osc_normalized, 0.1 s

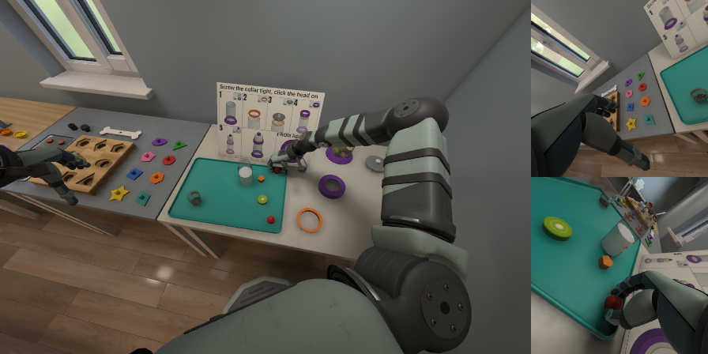R 541 -232 20, 0 1 -100, 59 81 1, 22, tips 13 22 104, 20 57 105, 5 58 105, -8 34 53. L 462 279 299, 0 -1 -100, -100 0 0, 81, tips 13 10 103, 18 -89 104, 3 -89 105, -11 -90 102. Base. Head -20 54. Camera 123 -25 613, 55 -20 -81, -34 -94 0

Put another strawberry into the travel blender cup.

[0.000, 0.000, 0.000, 0.000, 0.000, 0.000, 0.81, 0.000, 0.000, 0.000, 0.000, 0.000, 0.000, 0.000, 0.000, 0.000, 0.000, 0.000, -0.010, 0.000, 0.000, 0.000, 0.000, 0.000, 0.000, -1.00, 0.000, 0.000, 0.000, 0.000, 0.000, 0.000, 0.000, 0.000, 0.000, 0.000, 0.000, 0.000, 0.000, 0.000, 0.000, 0.000, 0.000]
